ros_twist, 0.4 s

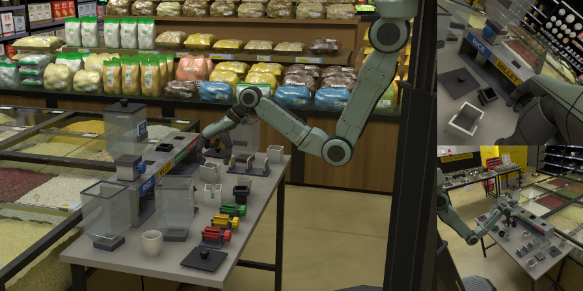R 554 -291 859, 1 -1 -100, 92 -40 2, 65, tips 19 14 149, 30 98 150, 8 98 150, -14 49 79. Base. Camera 1031 1436 1512, -26 -91 -32, -96 28 -1

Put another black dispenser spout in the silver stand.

twist: {linear: {x: -0.132, y: 0.161, z: -0.085}, angular: {x: 0.00, y: 0.02, z: 0.16}}
gripper: {position: 0.065}
thumb: {thumb_x: 0.000, thumb_y: 0.000, thumb_z: 0.000}
index: {index_x: 0.000, index_y: 0.000, index_z: 0.000}
middle: {middle_x: 0.000, middle_y: 0.000, middle_z: 0.000}
ring: {ring_x: 0.000, ring_y: 0.000, ring_z: 0.000}
cmd_vel: {linear: {x: 0.000, y: 0.000}, angular: {z: 0.000}}
